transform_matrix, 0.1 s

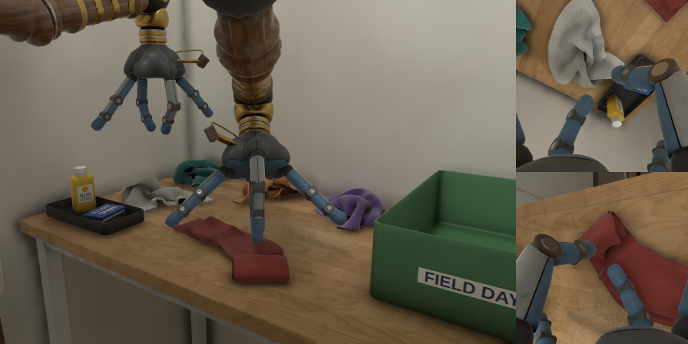R 411 -122 64, -53 -36 -77, 64 43 -64, 29, tips 0 -24 178, 146 0 158, 0 25 179, -144 0 159. L 549 231 199, 0 0 -100, -26 -97 0, 41, tips 0 30 179, 146 0 158, 0 -30 179, -144 0 160. Base. Camera -181 -481 339, 83 50 -25, 52 -86 0
right matrix: -0.559 0.639 -0.529 0.411 0.829 0.430 -0.357 -0.122 -0.001 -0.638 -0.770 0.064; gripper: 0.029; thumb: 0.000 -0.024 0.178; index: 0.146 0.000 0.158; middle: 0.000 0.025 0.179; ring: -0.144 0.000 0.159
left matrix: 0.966 -0.258 0.001 0.549 -0.258 -0.966 0.004 0.231 0.000 -0.004 -1.000 0.199; gripper: 0.041; thumb: 0.000 0.030 0.179; index: 0.146 0.000 0.158; middle: 0.000 -0.030 0.179; ring: -0.144 0.000 0.160
base: 0.000 0.000 0.000

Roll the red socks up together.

right matrix: -0.559 0.686 -0.467 0.409 0.829 0.459 -0.319 -0.122 -0.005 -0.565 -0.825 0.070; ring: -0.147 0.000 0.157
left matrix: 0.966 -0.258 0.002 0.549 -0.258 -0.966 0.005 0.231 0.001 -0.005 -1.000 0.199; gripper: 0.040; ring: -0.147 0.000 0.157
